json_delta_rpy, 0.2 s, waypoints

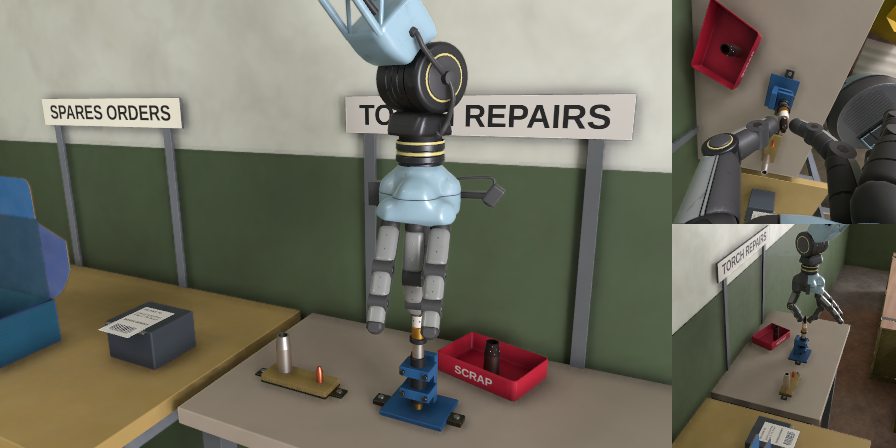R 701 193 173, 0 0 -100, -79 -61 0, 13, tips 0 -19 176, 30 125 157, 0 17 178, -30 125 157. Camera 204 -315 456, 57 79 -25, 81 -59 -3

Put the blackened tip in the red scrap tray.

{"arm": {"position": {"x": -0.4, "y": 0.2, "z": -0.3}, "rotation": {"roll": -0.4, "pitch": -0.3, "yaw": -8.6}, "grip": 0.04, "thumb": {"thumb_x": 0.0, "thumb_y": 3.9, "thumb_z": 0.0}, "index": {"index_x": 0.0, "index_y": -0.4, "index_z": 0.8}, "middle": {"middle_x": 0.0, "middle_y": -3.9, "middle_z": 0.0}, "ring": {"ring_x": 0.0, "ring_y": -0.6, "ring_z": 0.6}}}
